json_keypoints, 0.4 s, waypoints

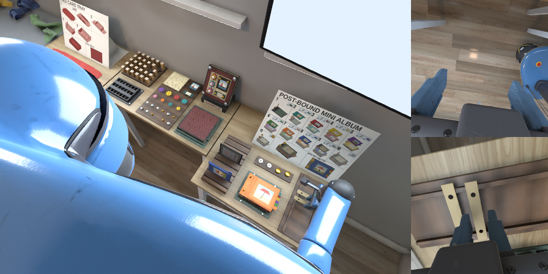R 454 -258 49, -1 0 -100, -100 -2 1, 26. L 258 698 200, 0 0 -100, 0 -100 0, 94. Base. Camera 85 35 938, 40 25 -88, 54 -84 0
{"right": {"points": [454.6, -258.2, 168.8, 476.8, -257.4, 48.7, 430.9, -258.1, 48.9]}, "left": {"points": [258.0, 698.1, 320.0, 258.0, 641.0, 200.0, 258.0, 755.0, 200.0]}, "base": [0.0, 0.0, 0.000]}

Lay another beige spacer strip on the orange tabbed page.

{"right": {"points": [457.4, -257.9, 167.6, 479.7, -257.0, 47.5, 433.7, -257.7, 47.8]}, "left": {"points": [257.9, 697.9, 320.1, 257.9, 640.9, 200.1, 257.8, 754.9, 200.1]}, "base": [0.1, 0.0, 0.000]}
